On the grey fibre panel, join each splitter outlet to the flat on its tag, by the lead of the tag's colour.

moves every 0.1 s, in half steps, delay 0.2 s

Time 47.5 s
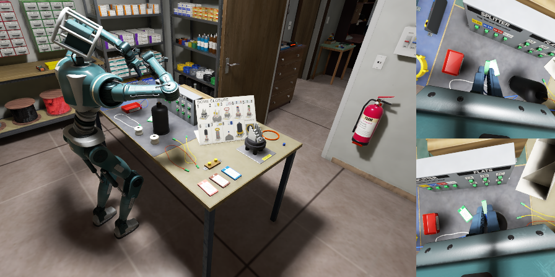C533 R432637625533587538575500434008e451614544 L382637667527591532576500435008e300559668

hold
hold
Re498482493
Re495460485
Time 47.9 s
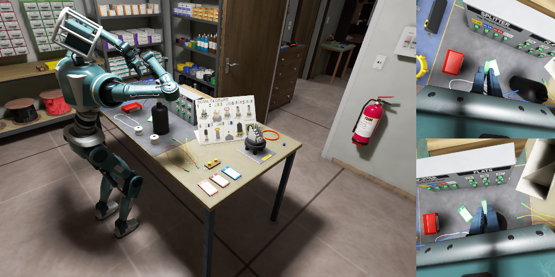C533 R432637625533587538575500434008e451614544 L382638667527591532576500435008e300559668

Re493452481
Re491452479
Re490452481
R499500502e488452487
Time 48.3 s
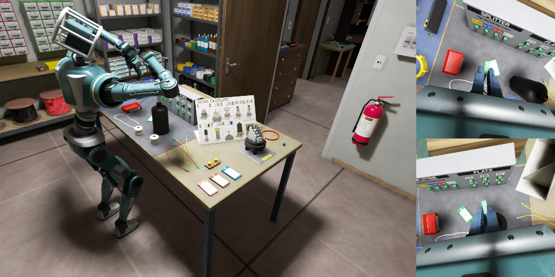C533 R432637625533587538575500434008e450608541 L382638667527591532576500435008e300559668

R497500500e488456487
Re485454487
Re483452486
Re481452489
